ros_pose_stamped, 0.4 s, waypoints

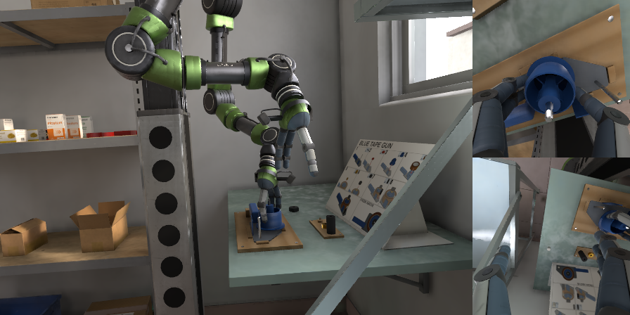R 216 -269 242, 0 0 -100, -26 96 0, 126, tips 0 -75 146, 12 74 147, -12 74 147. L 181 -33 62, 0 2 -100, -50 -87 -1, 65, tips 0 40 145, 12 -42 147, -12 -41 146. Base. Camera 53 -958 338, 4 99 -10, 100 -4 -6
right_pose: {position: {x: 0.2163, y: -0.2694, z: 0.2422}, orientation: {x: -0.133, y: 0.991, z: 0.000, w: 0.001}}
right_gripper: {position: 0.1261}
right_thumb: {thumb_x: 0.0000, thumb_y: -0.0749, thumb_z: 0.1456}
right_index: {index_x: 0.0115, index_y: 0.0736, index_z: 0.1467}
right_middle: {middle_x: -0.0115, middle_y: 0.0736, middle_z: 0.1467}
left_pose: {position: {x: 0.1813, y: -0.0329, z: 0.0625}, orientation: {x: -0.966, y: 0.257, z: 0.004, w: 0.007}}
left_gripper: {position: 0.0650}
left_thumb: {thumb_x: 0.0000, thumb_y: 0.0405, thumb_z: 0.1446}
left_index: {index_x: 0.0115, index_y: -0.0418, index_z: 0.1466}
left_middle: {middle_x: -0.0115, middle_y: -0.0413, middle_z: 0.1462}
base: {forward: 0.0000, left: 0.0000, turn_left: 0.000}

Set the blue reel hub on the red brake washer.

right_pose: {position: {x: 0.2163, y: -0.2694, z: 0.2421}, orientation: {x: -0.133, y: 0.991, z: 0.000, w: 0.000}}
left_pose: {position: {x: 0.1812, y: -0.0323, z: 0.0636}, orientation: {x: -0.966, y: 0.257, z: 0.003, w: 0.007}}
left_gripper: {position: 0.0689}
left_thumb: {thumb_x: 0.0000, thumb_y: 0.0432, thumb_z: 0.1448}
left_index: {index_x: 0.0115, index_y: -0.0443, index_z: 0.1467}
left_middle: {middle_x: -0.0115, middle_y: -0.0438, middle_z: 0.1464}
base: {forward: 0.0002, left: 0.0002, turn_left: 0.000}
